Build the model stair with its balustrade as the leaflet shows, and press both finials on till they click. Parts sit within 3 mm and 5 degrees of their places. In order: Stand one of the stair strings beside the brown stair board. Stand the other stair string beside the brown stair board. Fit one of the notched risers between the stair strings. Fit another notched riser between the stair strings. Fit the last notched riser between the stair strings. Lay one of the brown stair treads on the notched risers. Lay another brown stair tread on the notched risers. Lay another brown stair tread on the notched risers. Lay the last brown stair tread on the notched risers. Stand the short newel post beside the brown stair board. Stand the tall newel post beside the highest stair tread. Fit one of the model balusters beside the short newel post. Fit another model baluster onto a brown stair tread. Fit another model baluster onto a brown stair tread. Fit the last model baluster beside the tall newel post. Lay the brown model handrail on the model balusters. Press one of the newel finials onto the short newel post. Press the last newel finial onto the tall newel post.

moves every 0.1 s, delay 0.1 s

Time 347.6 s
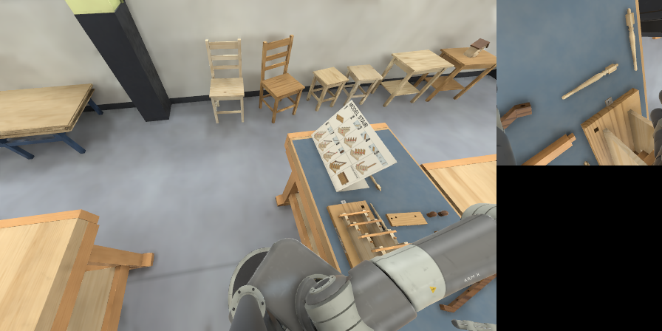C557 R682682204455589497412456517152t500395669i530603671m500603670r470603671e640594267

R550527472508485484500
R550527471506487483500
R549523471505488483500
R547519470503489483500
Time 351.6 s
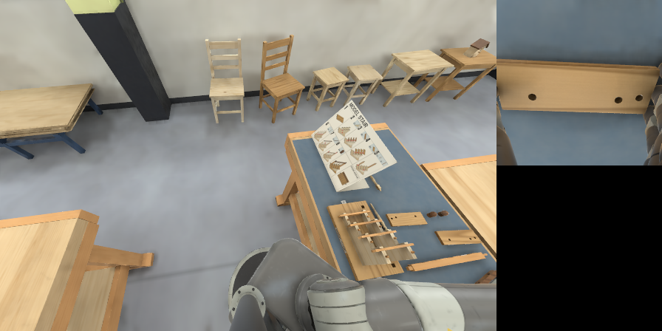C557 R723713180498600499402498480152t500399671i530594676m500594676r470594676e649613236

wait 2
Rr500489504
hold
R500500500500500500500
R501498500
R501494501
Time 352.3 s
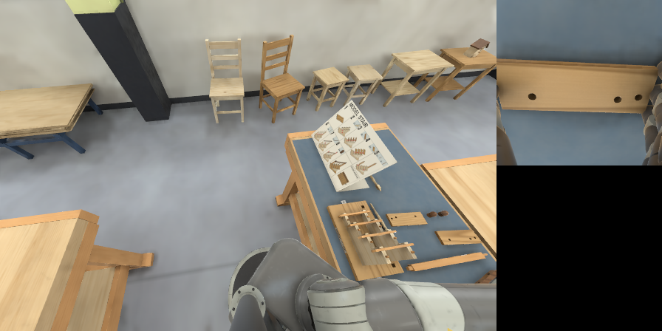C557 R723712180498600499402497480152t500398670i530593677m500593676r470593677e648613236

R499484503500498499500
R498474506500496499500i500492503r500491503
R497463512500493500500
R495457519500490501500
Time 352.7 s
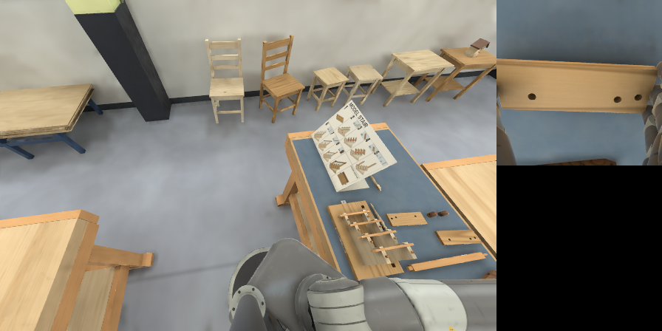C557 R722702183499600499404499473152t500398670i530593677m500593676r470593677e647604240

R493455526500486501500
R491455531500483502500
R489455537500480503500
R486457542501477503500
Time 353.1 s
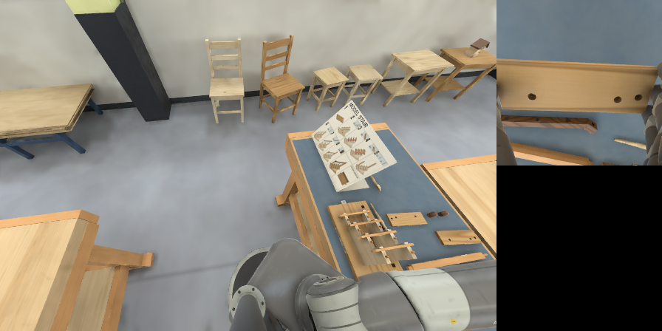C557 R718682196498600499413497450152t500398671i530593677m500593676r470593677e642587252

R484464546501476503500
R482471548501476503500
R481480550501475504500e478475528
R480487550501474504500e478479527
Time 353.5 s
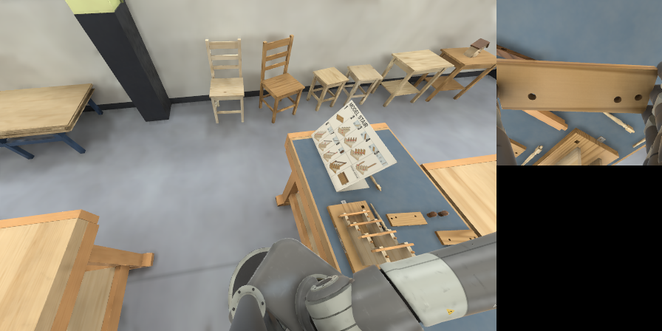C557 R711669217495600499438496422152t500398671i530593677m500593676r470593677e632572265

R479493550502474503500
R477496549502474503500
R475497548501474503500
R475497548501474502500
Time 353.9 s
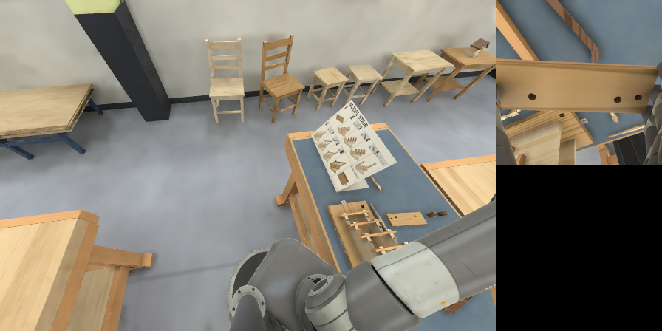C557 R701667238492600498474496403152t500398671i530593677m500593676r470593677e620563275

R474496547502474502500
R473496545502474502500
R474496540501476502500
R475496539501477501500
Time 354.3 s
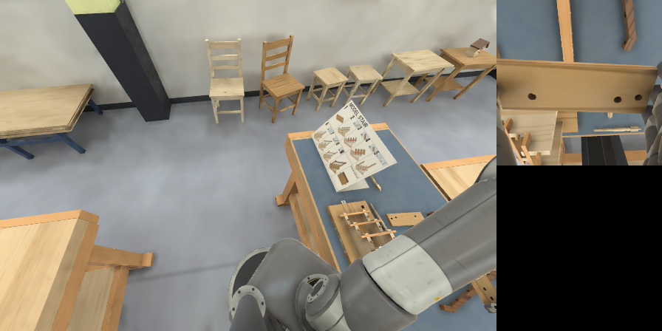C557 R689666258492600497514498401152t500398671i530593677m500593676r470593677e608554280

R474496538502476501500
R471497538502475501500
R470498538502475501500
R469501537502475500500
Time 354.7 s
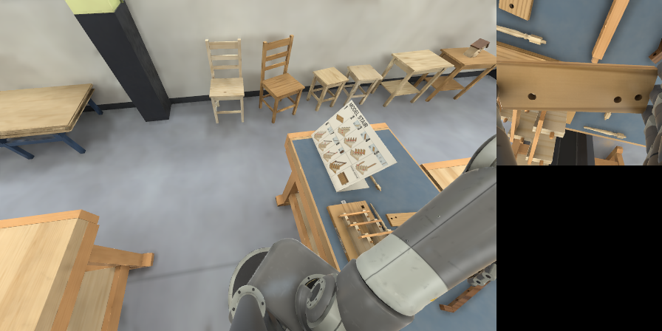C557 R677664275493600496550500413152t500398671i530593677m500593676r470593677e596546282

R469504536502475500500
R468507534502475500500
R468512532502475499500
R467516531502475499500
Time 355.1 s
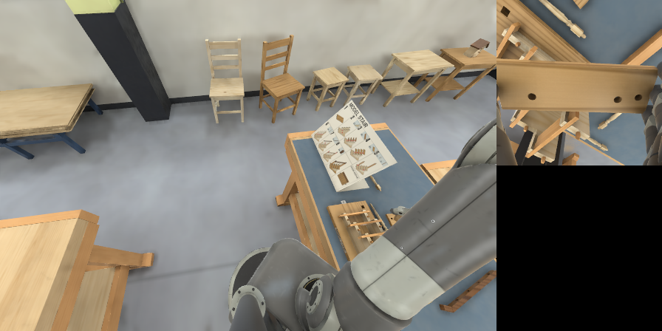C557 R663668290495600496580502440152t500398671i530593677m500593676r470593677e587541281

R466518530502475499500
R465520529502474499500
R465521527502474499500
R465521525502475498500t500516507i500493503
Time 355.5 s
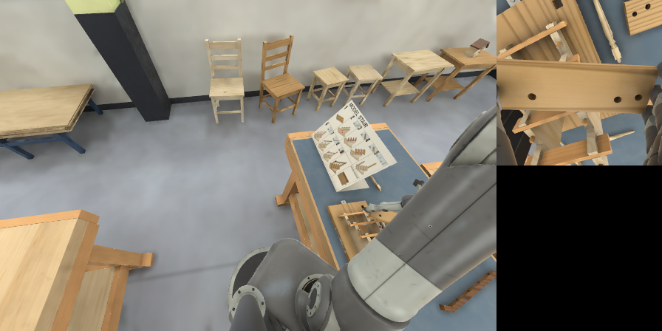C557 R647677303498600498597501476152t500398671i530593677m500593676r470593677e582539282

R468520521502478498500
R472520517502481498500
R478522511502484499500
R483524507501488499500
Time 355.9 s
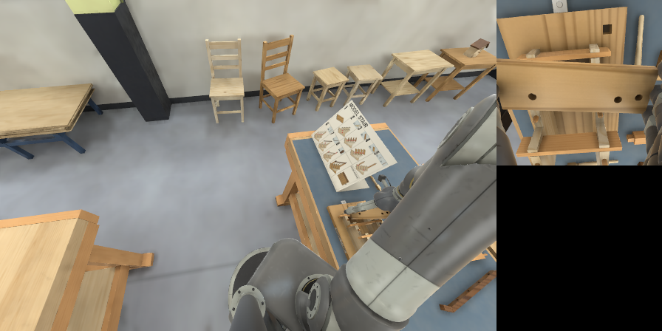C557 R635687311502600500600498507152t500398671i530594677m500593676r470593677e580539284

R490523502501493499500
R496519499501496500500
R499513498
R500508498
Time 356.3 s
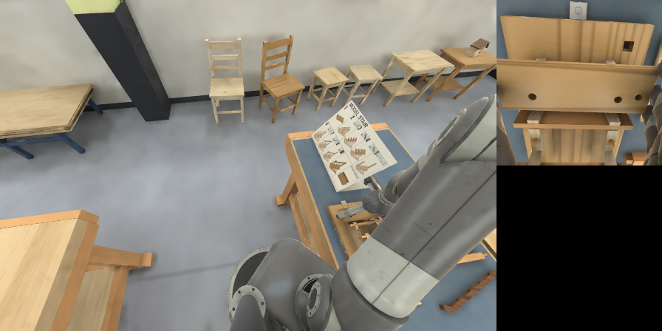C557 R632696311502600501599498515152t500398671i530594677m500593676r470593677e583543287

R500503499
R500501499
hold
hold
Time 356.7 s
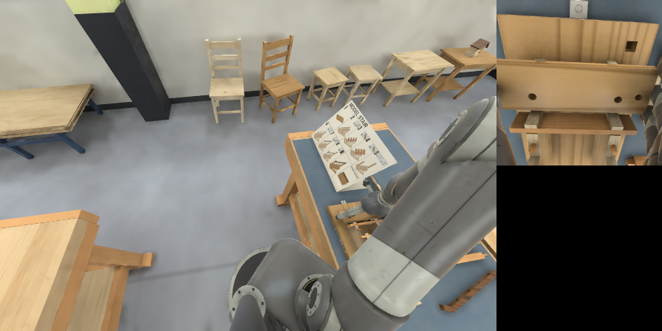C557 R632697311502600501599498515152t500398671i530594677m500593676r470593677e584543287

hold
R500497500501500500500
R500495499502500500500
R500498498
R500502497
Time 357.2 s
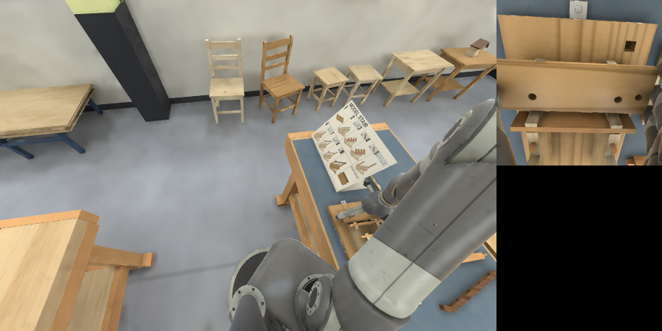C557 R632695311502600503599497515152t500398671i530594677m500593676r470593677e585542285

R500504498
R501504499
R501504499
R500503499
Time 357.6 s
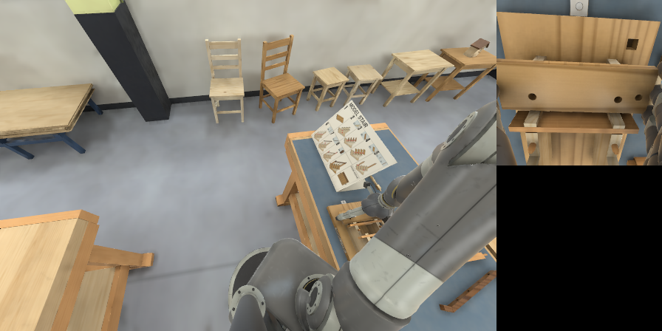C557 R632697310502600503599497515152t500398671i530594677m500593676r470593677e586543286

hold
R500500500
R500500500
hold
hold
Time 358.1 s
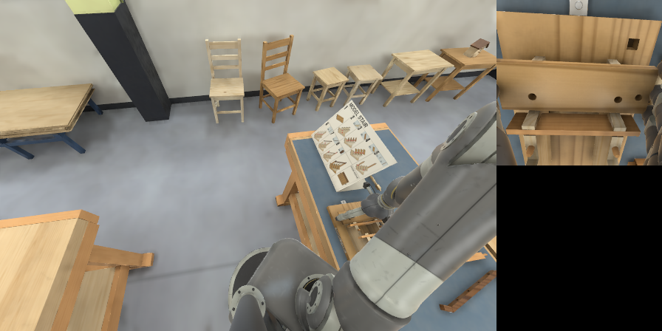C557 R632698310502600503599497515152t500398671i530594677m500593676r470593677e586543286

R500501500
R500503500t500516507i500493502r500490504
R500504500500499501500
R500503500
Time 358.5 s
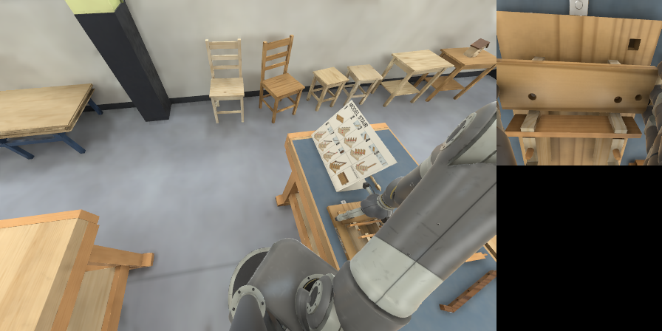C557 R632699310502600503599498515152t500399671i530594676m500593676r470593677e587544286

hold
R500500500
hold
hold
Rt500512505i500495502m500494502r500492503
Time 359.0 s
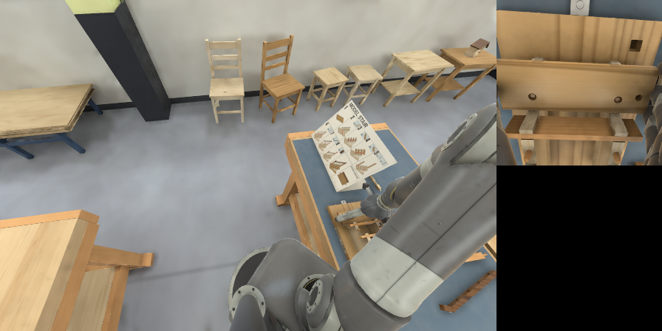C557 R632700310501600503599498515152t500399671i530594676m500593676r470593677e588544287

Rt500504502i500498501m500498501r500497501
Rt500499500i500501500m500501500r500501500
Rt500498499i500502499m500502499r500502499
Rt500497498i500503498m500503498r500503498
Rt500496497i500504497m500504497r500504497
